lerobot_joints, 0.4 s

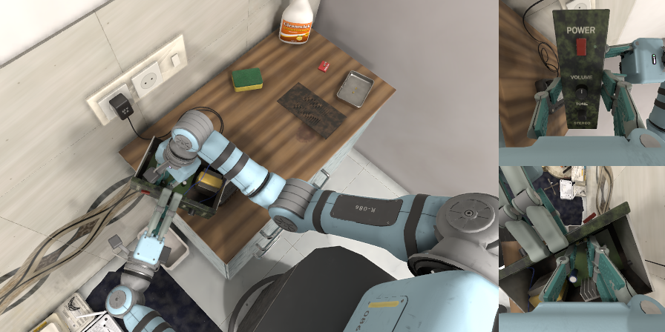R joints 45 -9 67 10 -96 105, 551 -78 179, 24 30 -92, 97 -16 20, 18. L joints 31 -5 44 89 -66 146, 516 -46 170, 35 -94 -6, -28 -17 95, 65. Torso joints 404. Camera 247 53 952, 20 -34 -92, -80 -59 4
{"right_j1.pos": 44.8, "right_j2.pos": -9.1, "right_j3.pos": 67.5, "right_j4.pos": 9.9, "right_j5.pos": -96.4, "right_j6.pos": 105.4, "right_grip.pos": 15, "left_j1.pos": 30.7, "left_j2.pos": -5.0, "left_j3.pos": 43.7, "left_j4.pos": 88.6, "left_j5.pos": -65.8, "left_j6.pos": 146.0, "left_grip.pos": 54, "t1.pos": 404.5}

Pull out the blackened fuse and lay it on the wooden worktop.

{"right_j1.pos": 44.0, "right_j2.pos": -8.0, "right_j3.pos": 68.7, "right_j4.pos": 10.6, "right_j5.pos": -96.3, "right_j6.pos": 108.8, "right_grip.pos": 11, "left_j1.pos": 30.1, "left_j2.pos": -4.8, "left_j3.pos": 44.2, "left_j4.pos": 90.1, "left_j5.pos": -65.9, "left_j6.pos": 145.5, "left_grip.pos": 46, "t1.pos": 404.6}
